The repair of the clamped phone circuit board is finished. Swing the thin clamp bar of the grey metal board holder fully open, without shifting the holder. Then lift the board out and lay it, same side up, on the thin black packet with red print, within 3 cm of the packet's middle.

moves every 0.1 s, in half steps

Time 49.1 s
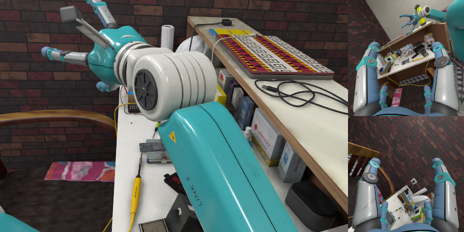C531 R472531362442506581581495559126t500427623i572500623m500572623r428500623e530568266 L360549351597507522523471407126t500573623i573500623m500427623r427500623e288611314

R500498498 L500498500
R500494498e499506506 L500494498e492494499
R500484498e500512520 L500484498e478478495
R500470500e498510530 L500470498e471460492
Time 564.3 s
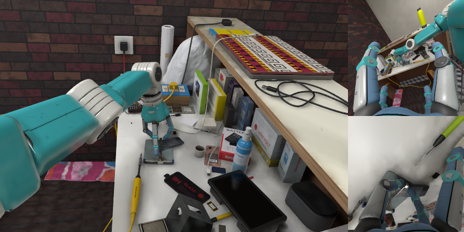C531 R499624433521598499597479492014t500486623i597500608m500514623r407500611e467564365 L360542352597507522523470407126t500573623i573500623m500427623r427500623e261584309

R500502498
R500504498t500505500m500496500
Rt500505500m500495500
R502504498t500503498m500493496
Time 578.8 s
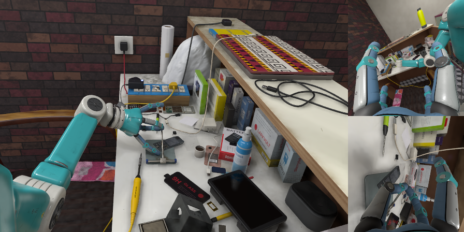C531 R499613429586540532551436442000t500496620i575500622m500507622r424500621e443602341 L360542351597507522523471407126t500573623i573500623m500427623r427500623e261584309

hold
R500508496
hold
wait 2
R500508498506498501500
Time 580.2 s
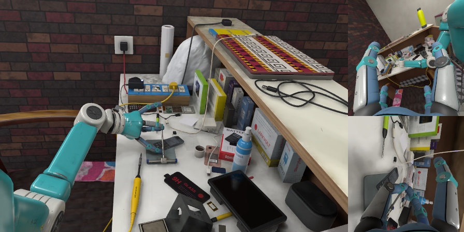C531 R499613429585534541553436443000t500496621i575500622m500506622r429500624e444605336 L360542351597507522523471407126t500573623i573500623m500427623r427500623e261584309

R502508496504492497500
R502510496504492497500
R502510496502492496500
R502510496502492496500
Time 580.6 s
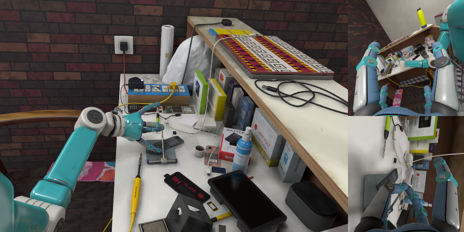C531 R499614429583531546554435446000t500496621i575500622m500506622r430500624e445607334 L360542351597507522523471407126t500573623i573500623m500427623r427500623e261584309

R502508496504492497500
R502508496504490499500
R502508496504492499500
R502508496504494499500
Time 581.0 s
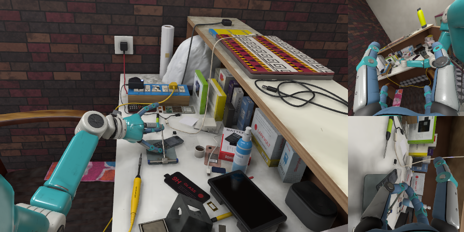C531 R499614429581529550555434449000t500496621i575500622m500507622r430500624e446609331 L360542351597507522523471407126t500573623i573500623m500427623r427500623e261584309

hold
R502508498
hold
hold
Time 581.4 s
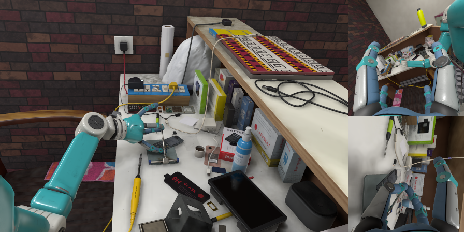C531 R499614429581528552555433450000t500496621i575500622m500507622r431500624e446609331 L360542351597507522523471407126t500573623i573500623m500427623r427500623e261584309

R502508498502496500500
R502508498500494498500
R502508496500492498500
R504508497500490498500
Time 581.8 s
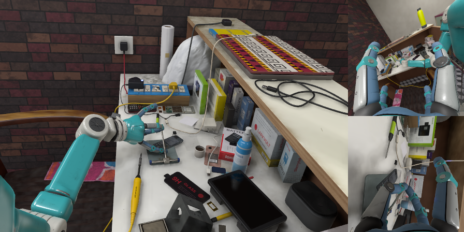C531 R499614429579528555556431454000t500496621i575500622m500507622r431500624e447610329 L360542351597507522523470407126t500573623i573500623m500427623r427500623e261584309

R504508497498490498500
R504508499498492498500
R504508499498492498500
R504508499498492498500
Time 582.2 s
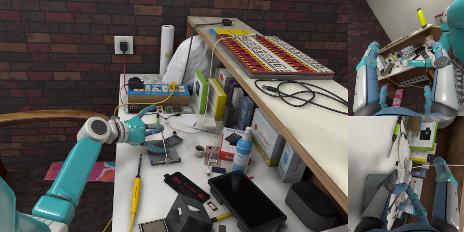C531 R499615429577528558557428459000t500496621i575500622m500507622r432500625e448611328 L360542351597507522523471407126t500573623i573500623m500427623r427500623e261584309

R504508499498492498500
R504508499500492498500
R504506499500492498500
R504506499500492498500
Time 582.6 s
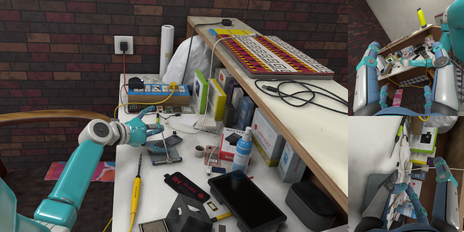C531 R499615429574527561557426464000t500496621i575500622m500507622r432500625e449612326 L360542351597507522523471407126t500573623i573500623m500427623r427500623e261584309

R504506499500492500500
R502506498500494500500
R502506498500496500500
hold
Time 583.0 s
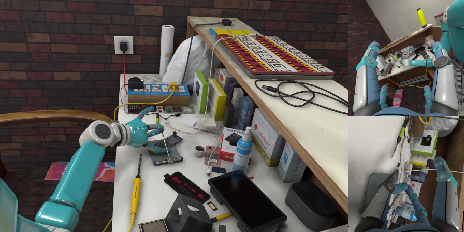C531 R499616430573528563557424467000t500496621i575500622m500507622r432500625e450613325 L360542351597507522523470407126t500573623i573500623m500427623r427500623e261584309

hold
R502506498
R502508498
R504510499
R504512499500500504500
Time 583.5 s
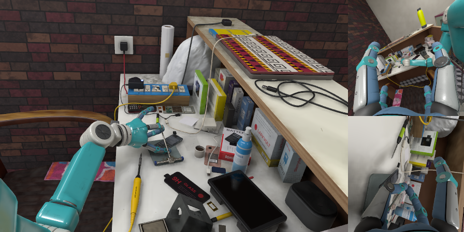C531 R499616430573527563557424468000t500496621i575500622m500507622r433500625e450613325 L360542351597507522523471407126t500573623i573500623m500427623r427500623e261584309

R504516499
R504516499
R504520499503500506500
R504522499
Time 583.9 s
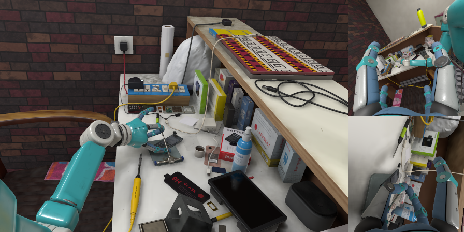C531 R499616430573528563556423469000t500496621i575500622m500507622r433500625e450613326 L360542351597507522523471407126t500573623i573500623m500427623r427500623e261584309

R504524500503500508500
R504526500
R506530501503498510500
R506532501
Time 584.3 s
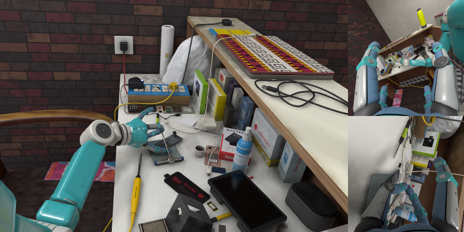C531 R499616430572529562556423471000t500496621i575500622m500507622r433500625e450612326 L360542351597507522523471407126t500573623i573500623m500427623r427500623e261584309

R506530501505500511500
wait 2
R506530499t500522482r496500499
Rt500515488i505500498m500476478r486500494
R506532499t500500498i512500494m500494494r477500488
Rt500488502i516500491m500509501r478500489
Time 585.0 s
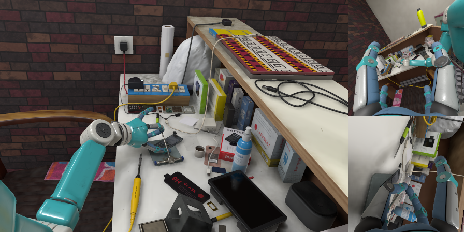C531 R499616430573530562556422471000t500495620i580500620m500507621r433500625e450612327 L360542351597507522523471407126t500573623i573500623m500427623r427500623e261584309

Rt500486503m500512502r471500484
Rt500489502i509500493r467500481
Rt500493501m500508502r465500479
Rt500499500i503500497r463500476
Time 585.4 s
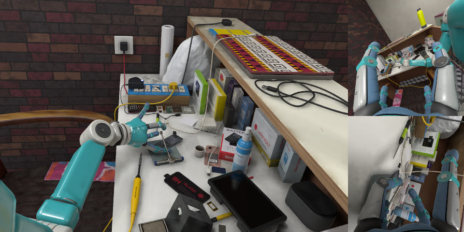C531 R499616430573528562556422470023t500480623i592500612m500517623r431500624e450612327 L360542351597507522523471407126t500573623i573500623m500427623r427500623e261584309

Rt500502500i503500497m500501500r462500473
Ri502500498r461500470
Ri502500498r459500467
R509538493r458500464
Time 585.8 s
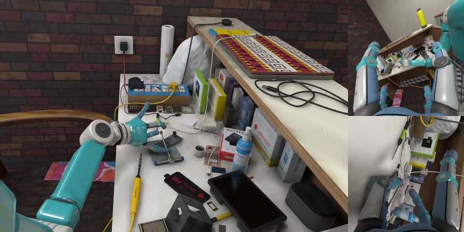C531 R499616431572528563556422470022t500482623i590500614m500518623r429500623e450612327 L360542351597507522523471407126t500573623i573500623m500427623r427500623e261584309

R509540491i503500497r458500461
Rr457500459
R509542489r456500457
Rr455500455
Rr455500454
Rr454500452
Rr454500450
Rr454500449
hold
Rr455500450
hold
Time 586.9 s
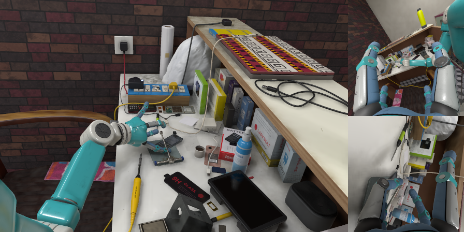C531 R499615431572526564555422470022t500482623i590500614m500518623r426500622e451612326 L360542351597507522523471407126t500573623i573500623m500427623r427500623e261584309

hold
R512546485496504516500
R512550485492506515500
R512550487490506515500
R514552486488506515500
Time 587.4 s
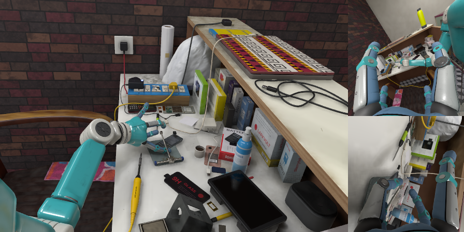C531 R499616432572529563555421473022t500482623i590500614m500518623r426500622e451612327 L360542351597507522523471407126t500573623i573500623m500427623r427500623e261584309

R514552484488506515500
R514552484490506515500
R516552482492508515500
R517552480492512515500
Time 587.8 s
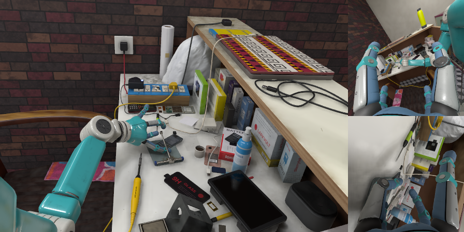C531 R499617432573533560554419478022t500482623i590500614m500518623r428500623e451611329 L360542351597507522523471407126t500573623i573500623m500427623r427500623e261584309

R519552478494512517500
R519552476494512517500
R519552476494514517500r452500449
R519552476494514517500
